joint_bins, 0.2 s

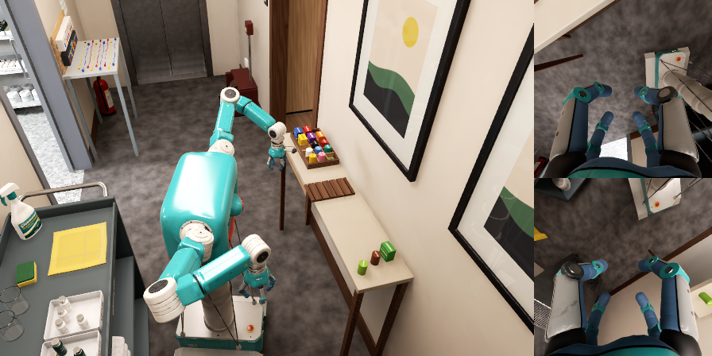R joints 79 117 -56 133 121 -95 14, 261 -412 1130, 0 -1 -100, 91 41 0, 59, tips 0 -36 123, 36 0 123, 0 36 123, -36 0 123. L joints 56 112 -64 132 -80 71 -19, 292 442 986, 1 -1 -100, 60 -80 1, 45, tips 0 29 123, 29 0 123, 0 -29 124, -29 0 123. Torso joints 459. Base. Camera 345 -1180 2276, -5 76 -65, 100 6 -1

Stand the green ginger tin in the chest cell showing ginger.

128 128 128 128 128 128 128 121 128 128 128 128 128 128 128 128 128 128 128 128 128 128 128 128 128 128 128 91 128 128 128 128 128 128 128 128 128 128 128 128 128 128 131 106
